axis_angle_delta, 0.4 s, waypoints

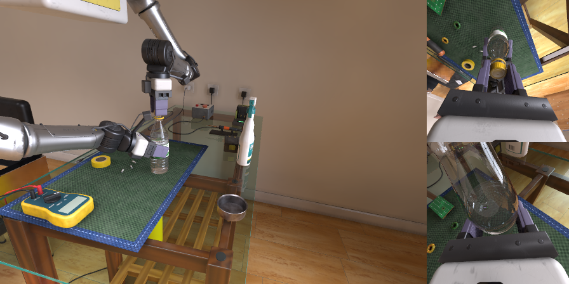R 236 53 92, 58 71 -40, 77 -63 0, 59. L 236 54 227, 0 0 -100, 71 -71 0, 30. Base. Camera 556 -590 421, -18 90 -38, 97 23 8

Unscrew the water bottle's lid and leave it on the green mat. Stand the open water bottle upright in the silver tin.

right position: 0.0 0.0 0.0; rotation: -0.33 0.56 -0.76 1.1; gripper: 5.4
left position: 0.0 0.0 0.2; rotation: -0.18 -0.25 0.95 0.4; gripper: 0.0
